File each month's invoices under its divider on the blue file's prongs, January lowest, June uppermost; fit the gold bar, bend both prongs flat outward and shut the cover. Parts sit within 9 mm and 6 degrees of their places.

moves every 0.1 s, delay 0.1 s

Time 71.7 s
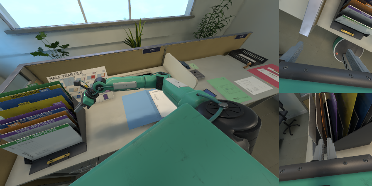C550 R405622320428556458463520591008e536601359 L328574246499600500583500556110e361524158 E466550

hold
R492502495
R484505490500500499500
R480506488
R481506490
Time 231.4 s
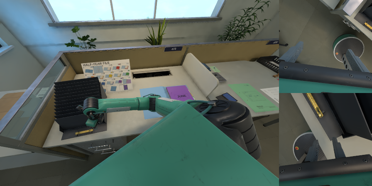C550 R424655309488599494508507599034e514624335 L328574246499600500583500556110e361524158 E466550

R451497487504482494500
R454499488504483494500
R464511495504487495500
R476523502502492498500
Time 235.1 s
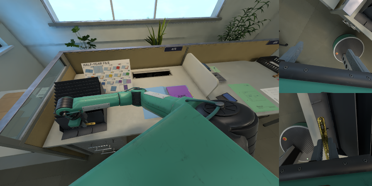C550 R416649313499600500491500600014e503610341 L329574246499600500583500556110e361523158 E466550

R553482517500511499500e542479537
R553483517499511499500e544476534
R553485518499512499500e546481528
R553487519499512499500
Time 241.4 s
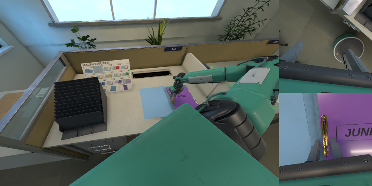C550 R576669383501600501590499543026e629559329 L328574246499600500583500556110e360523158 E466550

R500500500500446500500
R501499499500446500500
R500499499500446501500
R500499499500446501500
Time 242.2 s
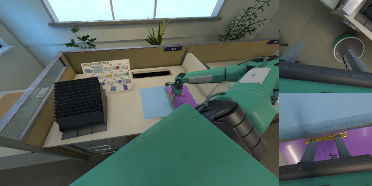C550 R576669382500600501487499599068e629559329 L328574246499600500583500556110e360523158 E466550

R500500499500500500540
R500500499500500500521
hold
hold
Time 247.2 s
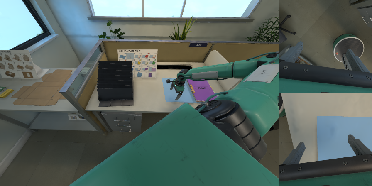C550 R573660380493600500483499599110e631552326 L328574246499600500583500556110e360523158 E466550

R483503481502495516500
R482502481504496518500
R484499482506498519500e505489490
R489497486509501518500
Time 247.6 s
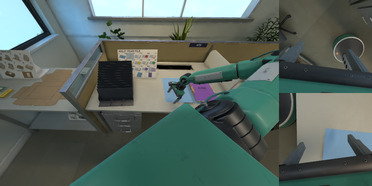C550 R566661372469595502477490597110e633547323 L328574246499600500583500556110e360523158 E466550

R495495491512504516500
R504494495515507512500
R515494499517510508500e504484488
R526494501518512502500
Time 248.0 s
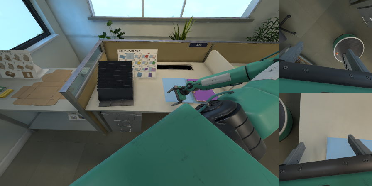C550 R565660369452585522488469594110e635540317 L328573246499600500583500556110e360523158 E466550

R538496502517514496500e504485487
R544496500516515492500e505487485
R551496496514516488500e503487487
R555497491511515485500e501487490
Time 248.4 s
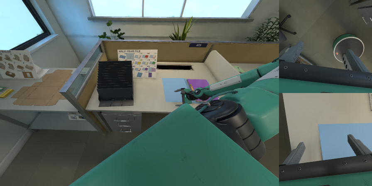C550 R581658370465579551503447585110e636534312 L328574246499600500583500556110e360523158 E466550

R553497488508513484500e501489491
R548497487506512484500e501490493
R540497486504510486500e501493494
R530497488502507489500e501495495
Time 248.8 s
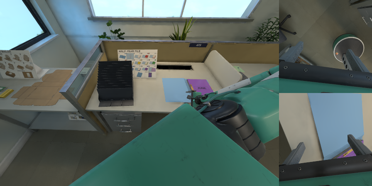C550 R604657364496577564505436577110e637530308 L328574246499600500583500556110e360523158 E466550

R519498492501504493500e500497498
R509499496500502496500e500499499
hold
R500499499
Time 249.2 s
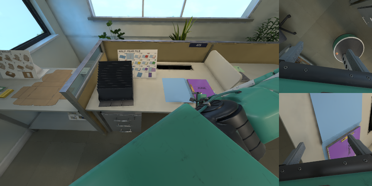C550 R609656362504577564504436577110e637529307 L328574246499600500583500556110e360523158 E466550

hold
R500500499500500501460
R501510505500500501460
R501523511500500501460
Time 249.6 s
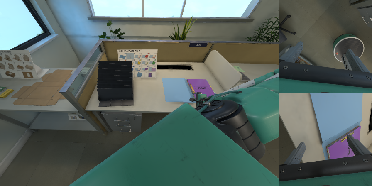C550 R609658363503577564504436576073e637530308 L328574246499600500583500556110e360523159 E466550

R500523511500500500460
R501511505500500500465
hold
hold
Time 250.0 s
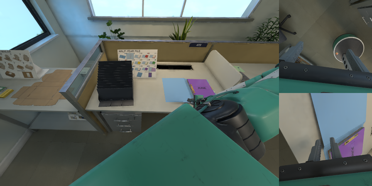C550 R609664366503577564504436577020e637536311 L328573246499600500583501556110e360523158 E466550

hold
hold
R500513506
R500525512
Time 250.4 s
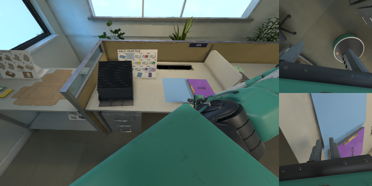C550 R609664366503577564504436577020e637537313 L328574246499600500583500556110e360523158 E466550

R501528513
R501522509
R501515504
R501510502
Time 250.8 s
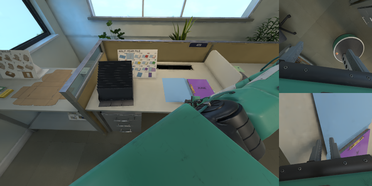C550 R609675371503577564504436577020e635546319 L328573246499600500583501556110e360523158 E466550

R500505500
hold
hold
hold
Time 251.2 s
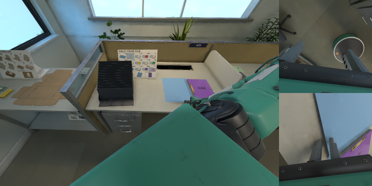C550 R609676372503576564504436576019e635547320 L328574246499600500583500556110e360523159 E466550

hold
hold
R501502502
R501500503
R501500506
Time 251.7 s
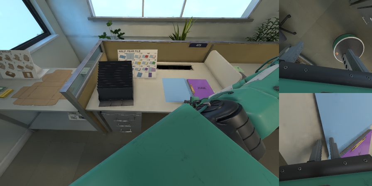C550 R609676372503577564504436577020e635547320 L328574246499600500583500556110e360523159 E466550

R501500508
R500500508
R500500507
hold
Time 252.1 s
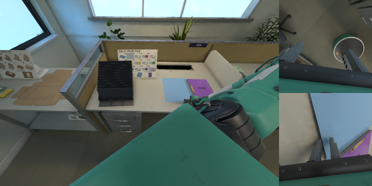C550 R609676375503577564504436577020e635547320 L328574246499600500583500556110e360523158 E466550

R501499502502501500500
R504493502508504502500
R507486502514506505500
R507484500516508508500
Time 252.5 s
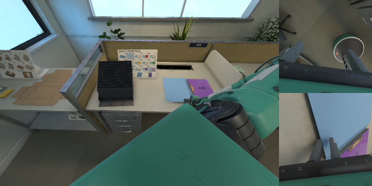C550 R611673375504568573512427568020e635548319 L328573246499600500583500556110e360523158 E466550

R506485499515509510500
R506488499513510512500
R507490499512510513500
R508491499511509514500
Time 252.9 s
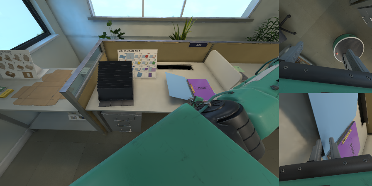C550 R613668375504556583531421553020e635549320 L328573246499600500583500556110e360523158 E466550

R509490499510509514500
R510491499508510515500
R511492498505510516500e502499496
R512492498503510517500e504496492
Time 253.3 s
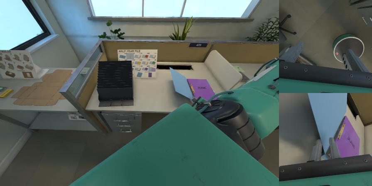C550 R617665374504548588554425538020e635549319 L328573246499600500583500556110e360523158 E466550

R512492499502510517500
R510494499501510517500
R510495498501509517500
R509495498501509517500
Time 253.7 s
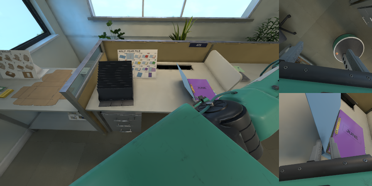C550 R621663374505547588576441527020e636546316 L328574246499600500583500556110e360523158 E466550

R508496499501509517500
R508497499501510518500
R508497499501510518500
R508498499501510517500
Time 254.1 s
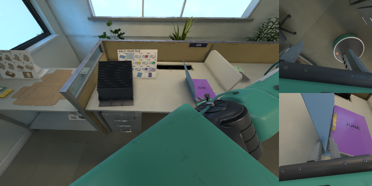C550 R625661374505547588592463515020e637545315 L328574246499600500583500556110e360523158 E466550

R508499499501509517500
R508500499501509517500
R507500499501509518500
R505500499501510518500
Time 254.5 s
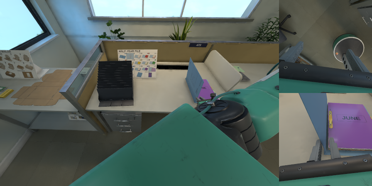C550 R628661374505547588599487502020e637545314 L328574246499600500583500556110e360523158 E466550

R505500499501510517500
R505500499501509517500
R505500499501509517500e503501494
R505500499501509517500e503501494
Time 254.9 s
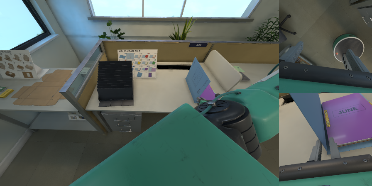C550 R630662374505547588598516486020e638545313 L328574246499600500583500556110e360523158 E466550

R505499499501510518500
R505499499501510518500
R505500500501509517500
R506500500501509517500e498499504
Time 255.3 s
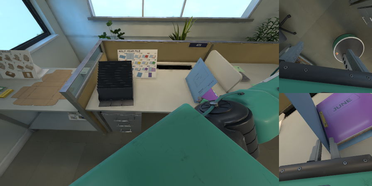C550 R631662374505547588589537475020e639545311 L328574246499600500583500556110e360523158 E466550

R506500500500509517500e498499504
R507501500500510518500e499499502
R507501500500510518500
R508502500500510517500
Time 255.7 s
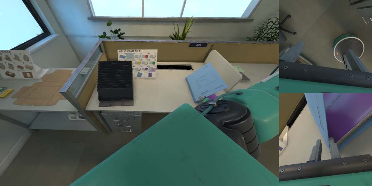C550 R634663374505548587573559464020e638545312 L328573246499600500583500556110e360523158 E466550

R508502500500510517500
R508503500499510517500
R508505499498510517500
R508506499498510517500e497502507
